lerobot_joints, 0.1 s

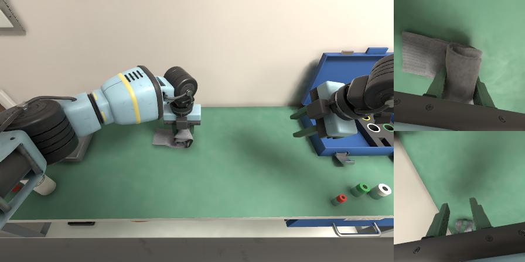R joints 119 67 -105 124 -99 60 -34, 464 -261 1026, 37 25 -90, -92 -1 -38, 38. L joints 91 10 -87 66 -104 85 -124, 547 44 883, -1 1 -100, 0 -100 -1, 42. Torso joints 477. Base. Head 0 50. Camera 141 -1 1393, 64 0 -77, 0 -100 0
{"right_j1.pos": 118.8, "right_j2.pos": 67.1, "right_j3.pos": -105.0, "right_j4.pos": 123.6, "right_j5.pos": -99.4, "right_j6.pos": 60.1, "right_j7.pos": -34.0, "right_grip.pos": 35, "left_j1.pos": 90.9, "left_j2.pos": 10.0, "left_j3.pos": -86.6, "left_j4.pos": 66.0, "left_j5.pos": -104.2, "left_j6.pos": 85.1, "left_j7.pos": -124.0, "left_grip.pos": 38, "t1.pos": 477.3, "forward.pos": 0.0, "left.pos": 0.0, "turn_left.pos": 0.0, "pan.pos": -0.1, "tilt.pos": 50.4}

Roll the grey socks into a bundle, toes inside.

{"right_j1.pos": 118.7, "right_j2.pos": 67.1, "right_j3.pos": -105.0, "right_j4.pos": 123.5, "right_j5.pos": -99.4, "right_j6.pos": 60.0, "right_j7.pos": -34.1, "right_grip.pos": 35, "left_j1.pos": 91.0, "left_j2.pos": 11.6, "left_j3.pos": -86.6, "left_j4.pos": 67.7, "left_j5.pos": -104.3, "left_j6.pos": 85.0, "left_j7.pos": -123.8, "left_grip.pos": 49, "t1.pos": 477.3, "forward.pos": 0.0, "left.pos": 0.0, "turn_left.pos": 0.0, "pan.pos": 0.1, "tilt.pos": 50.3}
